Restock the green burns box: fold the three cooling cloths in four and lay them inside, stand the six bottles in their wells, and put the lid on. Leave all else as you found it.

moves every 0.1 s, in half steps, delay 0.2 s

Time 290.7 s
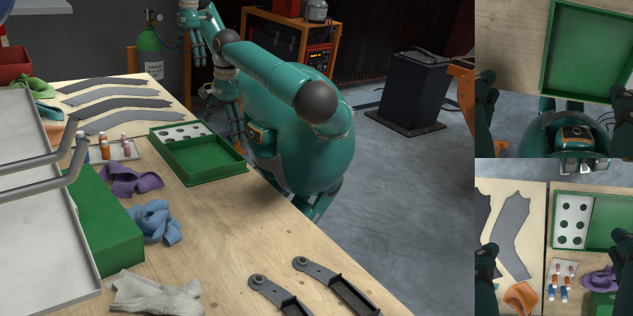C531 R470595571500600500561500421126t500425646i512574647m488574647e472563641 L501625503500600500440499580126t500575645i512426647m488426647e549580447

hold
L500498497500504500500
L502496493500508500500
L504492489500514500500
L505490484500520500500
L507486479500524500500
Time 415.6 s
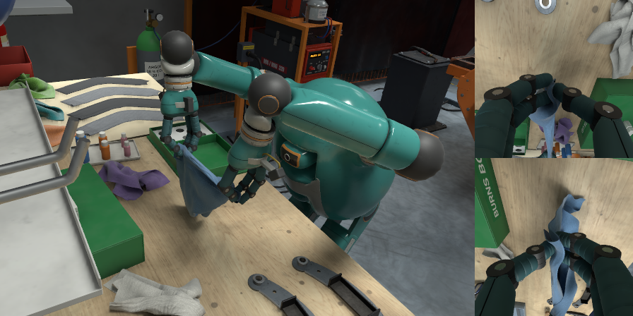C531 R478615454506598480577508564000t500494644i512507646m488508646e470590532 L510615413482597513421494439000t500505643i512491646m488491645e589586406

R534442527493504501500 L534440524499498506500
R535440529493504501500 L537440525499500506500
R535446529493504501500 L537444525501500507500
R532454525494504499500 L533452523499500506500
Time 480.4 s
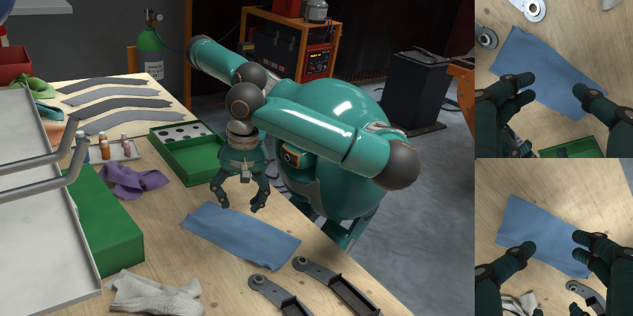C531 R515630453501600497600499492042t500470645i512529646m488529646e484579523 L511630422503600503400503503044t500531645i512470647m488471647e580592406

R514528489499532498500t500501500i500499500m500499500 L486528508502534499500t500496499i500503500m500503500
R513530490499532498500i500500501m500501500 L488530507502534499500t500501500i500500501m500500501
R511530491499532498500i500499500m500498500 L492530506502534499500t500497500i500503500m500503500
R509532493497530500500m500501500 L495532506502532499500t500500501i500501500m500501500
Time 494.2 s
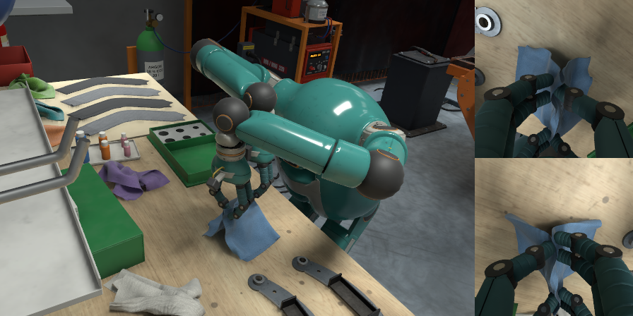C531 R520636447500600494585496448000t500493643i512508646m488508645e488579519 L508636428506600503415503552000t500508643i512492645m488491645e574595407

R495454516500490500500 L501454512499490498500e499460518
R493464521500490500500 L500464513499488498500e499470516
R491474525500486500500 L501472517500486500500
R490480526500482500500m500493497 L502478522500482500500
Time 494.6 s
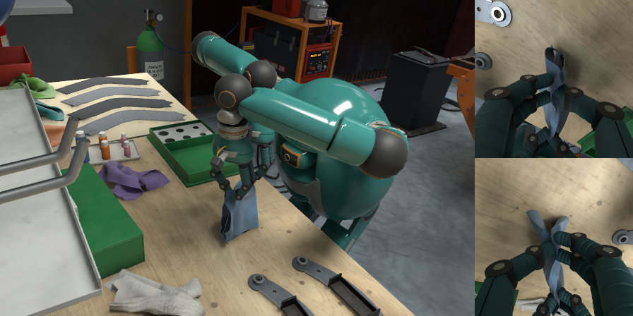C531 R519627450501600494588496453000t500493644i512508646m488507645e488576521 L508627430506600503412504547000t500508643i512492645m488491645e574587410

R487482533502482499500 L498482527499482498500
R486482541500482497500 L497484535499482498500
R483484546499482498500 L496484541499480498500m500507497
R481486550500480500500 L497484545499480498500
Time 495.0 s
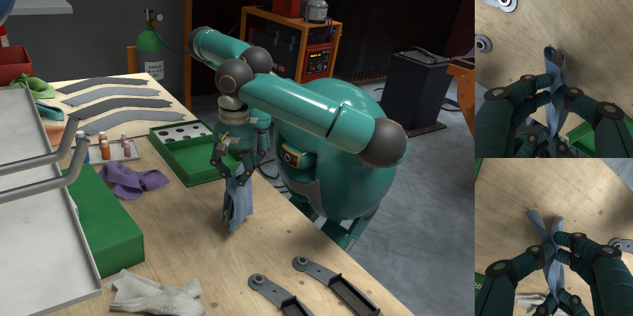C531 R517621456502600494593496464000t500494644i512508646m488507645e484574527 L508621434506600503407504536000t500508643i512492645m488491645e573583412

R480486553502480499500 L497486548500482500500
R480488556502482499500 L496488551502482499500
R481490558500482497500i500492497 L496490554502480499500
R481492558500482497500 L494492555499480498500
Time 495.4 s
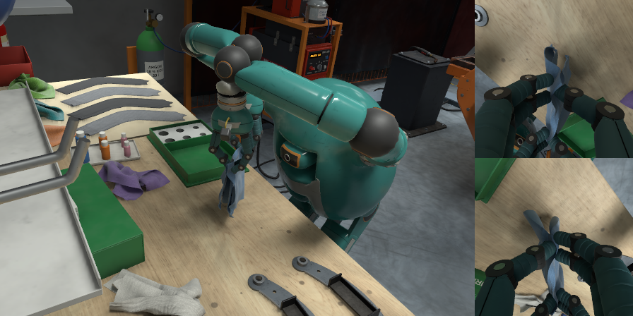C531 R513618467504600494597495478000t500494644i512507646m488507645e478574536 L507618444506600504403505522000t500508643i512492645m488491645e570580416

R481492558502482499500 L494494555499482498500
R481494558502482499500 L496494554500482500500
R482496555500480497500 L498496552502482499500e487482523
R482498555502480499500 L498498552502482499500
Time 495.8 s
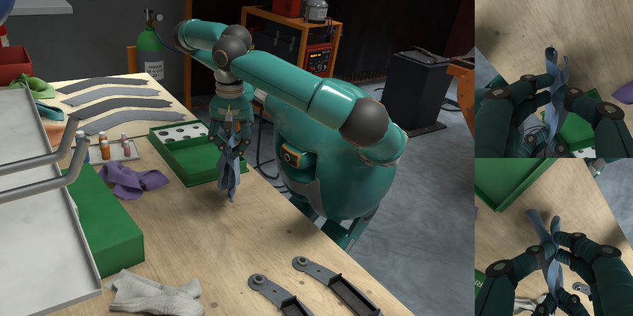C531 R508616479506600494599494492000t500494644i512507646m488507645e472575548 L506616456507600504400506507000t500508643i512492645m488491645e566577421

R482500552500482500500 L496498551499482498500
R485500549500486497500 L497500548500484497500
R485500549500486497500 L497500548502484499500
R485500549502484499500 L498500550502484499500
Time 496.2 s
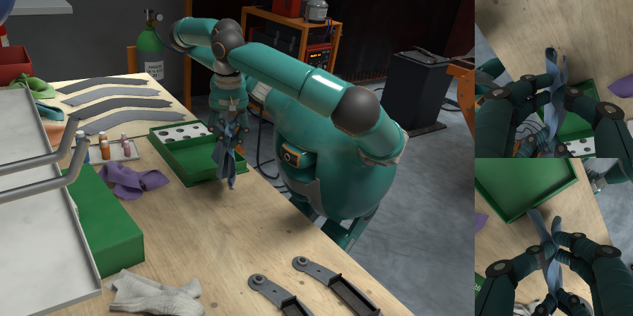C531 R504616491507600495600493506000t500494643i512507646m488507645e467577559 L505616468507600505400507493000t500508643i512492645m488491645e563574426

R485500549502484499500 L498500550500484497500
R485500549502484496500e496508551 L499502551500484497500
R485502549502486496500 L498502552502486499500
R487500548502486499500 L498500552502486499500
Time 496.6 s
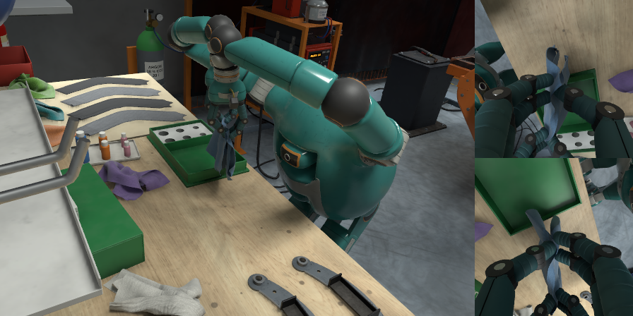C531 R500616503510599497598491519000t500494643i512507646m488507645e465581572 L504616480508599507402509480000t500508643i512492645m488491645e558571433

R487502548502484499500 L498500552502484499500
R486504551500484497500 L498502552500484497500
R486502551500484497500 L498504552500484497500
R486502551502484499500 L499504554502484499500
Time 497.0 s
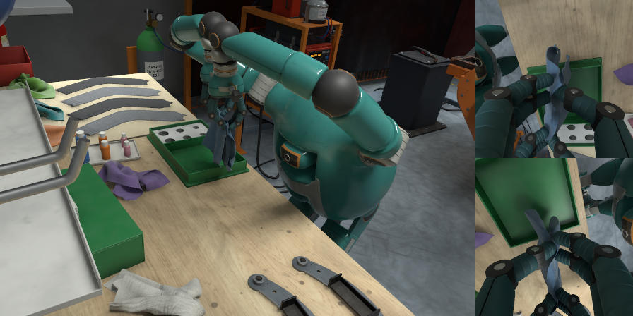C531 R497616513512599499595489529000t500494643i512507646m488507645e464583579 L504616490508599508405510470000t500508643i512492645m488492645e555570438

R488504550502486499500 L499504554502484499500
R488506547500486497500 L498506552502486499500
R489506544500486497500 L498506550502486499500
R491504540502486499500 L498504547502488499500
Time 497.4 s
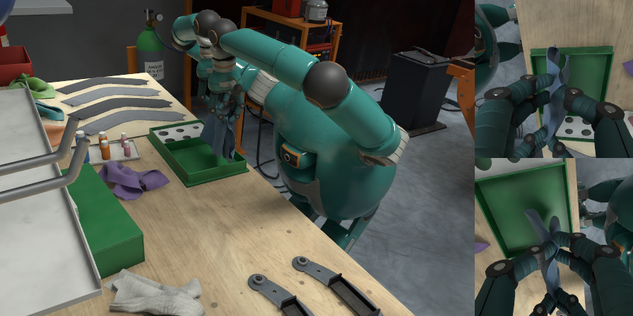C531 R495617524513599500591488540000t500494643i512507646m488507645e465586590 L503617502509599510410512459000t500508643i512492645m488492645e551569445

R493504531502490499500 L500504536502490499500
R494502522502494499500 L498504524500492500500i500507498
R497502512500496500500 L499502511500496500500
hold
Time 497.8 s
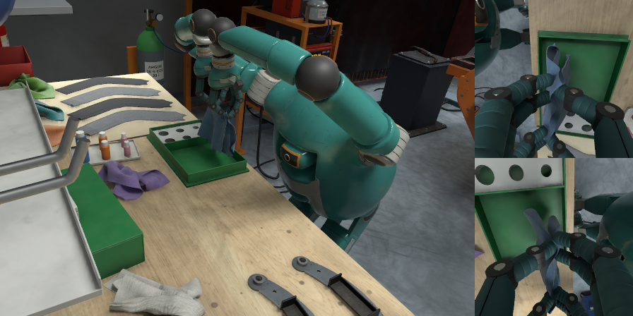C531 R492618533515599502586486549000t500494643i512507646m488507645e467589599 L503618513509599511414514450000t500507643i512492645m488492645e548568452

Lt500491496
hold
hold
L501500502
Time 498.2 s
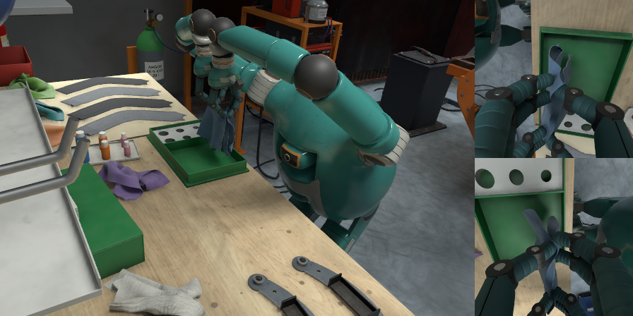C531 R492618534515599502586486550000t500494643i512507646m488507645e467589600 L503618514509599511415514450000t500508643i512492645m488492645e548568453

Li500507497
L500500500
hold
hold
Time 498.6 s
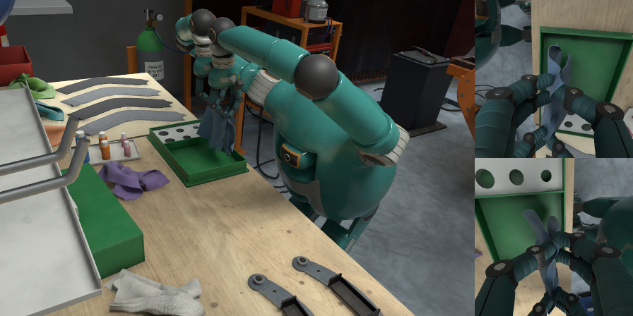C531 R492618534515599502586486550000t500494643i512507646m488507645e467589600 L503618514509599511415514450000t500508643i512492645m488492645e548568453

hold
R498504501 L500506500
R497512502502500499500 L500512503500500497500
R498518504502500496500 L500518503502500496500
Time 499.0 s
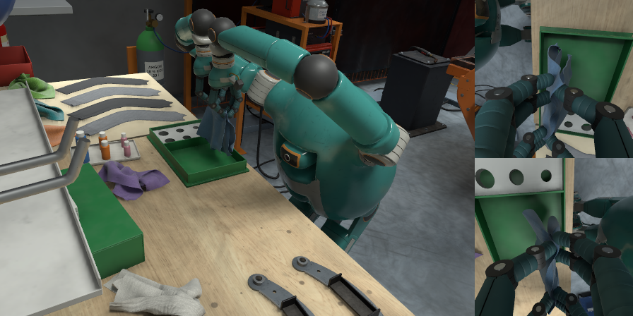C531 R492618534515599502586486550000t500494643i512507646m488507645e467589600 L503618514509599511415514450000t500508643i512492645m488492645e548568453

R499522506502500496500 L501522504502500496500
R501524507502500496500 L502524506502500496500
R502524509502500496500 L505524509504502495500
R505522509502500496500 L507522509
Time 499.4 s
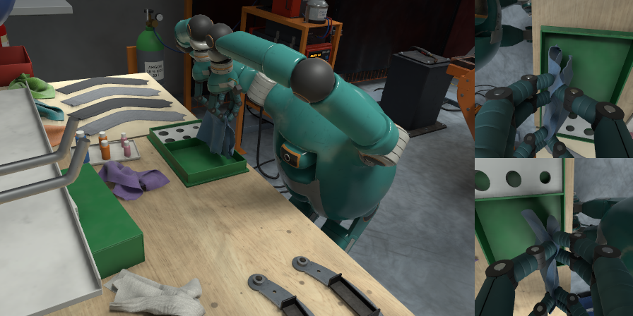C531 R492622535517598504585483550000t500494643i512507646m488507645e467590601 L503622515512599512415516450000t500508643i512492645m488492645e547570453

R506518508502500496500 L509518508502500496500
R512514509504500495500 L513514507504500495500
R516510511504500495500 L516510511504500495500
R520506512502500496500 L521506511502500496500
